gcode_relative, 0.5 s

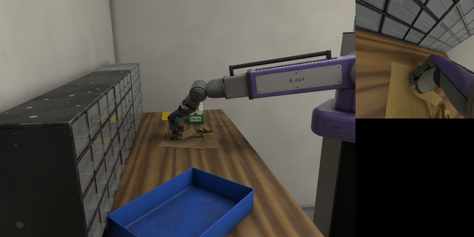R 295 -598 32, 0 -1 -100, 1 -100 1, 0, tips 16 40 124, 21 55 121, 3 50 124, -12 48 120, -28 50 106. Camera 1093 163 423, -70 -66 -28, -68 73 -3

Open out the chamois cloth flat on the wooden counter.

G91 G1 X-13.9 Y-41.1 Z51.5 A-2.4 B0.6 C-16.6 S0.0
M100 (index) 0.4 -0.7 -0.2
